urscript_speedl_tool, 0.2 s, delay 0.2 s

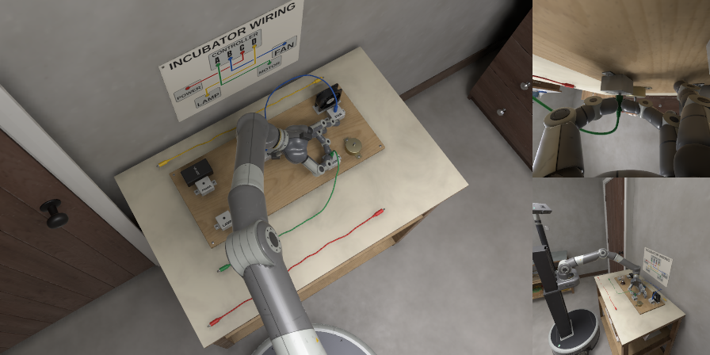R 186 1398 591, 82 57 0, -1 2 100, 4, tips 0 -17 158, 30 95 176, 0 10 160, -30 95 176. Base. Camera 1453, 0 94 35, 100 0 0

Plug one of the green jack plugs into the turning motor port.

speedl(in_tool([0.000, 0.000, 0.000, 0.00, 0.00, 0.00]), a=5)
rq_move(255)
set_thumb([0.000, 0.000, 0.000])
set_index([0.000, 0.000, 0.000])
set_middle([0.000, 0.000, 0.000])
set_ring([0.000, 0.000, 0.000])
set_base([0.000, 0.000, 0.00])
